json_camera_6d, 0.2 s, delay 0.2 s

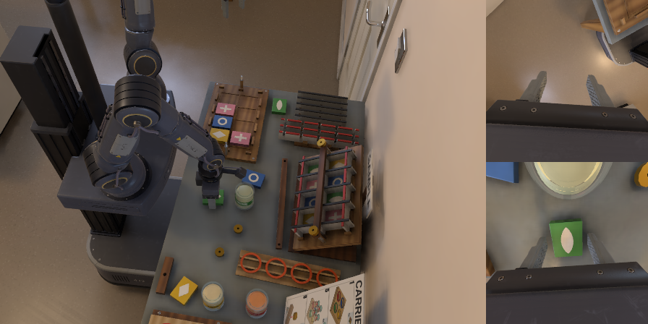R -92 101 1397, -1 55 83, -3 83 -55, 65. L -32 -531 1577, -2 55 83, -72 57 -40, 65. Base. Camera 1245, 1 -55 -83
{"right": {"position": [-0.092, 0.101, 1.397], "rotation": [1.000, 0.029, -0.008, -0.029, 0.834, -0.550], "gripper": 0.065}, "left": {"position": [-0.032, -0.531, 1.577], "rotation": [0.695, 0.605, -0.390, -0.719, 0.571, -0.395], "gripper": 0.065}, "base": [0.000, 0.000, 0.000]}

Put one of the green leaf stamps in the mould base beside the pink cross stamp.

{"right": {"position": [-0.092, 0.101, 1.397], "rotation": [1.000, 0.031, -0.006, -0.029, 0.834, -0.551], "gripper": 0.023}, "left": {"position": [-0.032, -0.531, 1.577], "rotation": [0.695, 0.605, -0.390, -0.719, 0.571, -0.396], "gripper": 0.065}, "base": [0.000, 0.000, 0.000]}
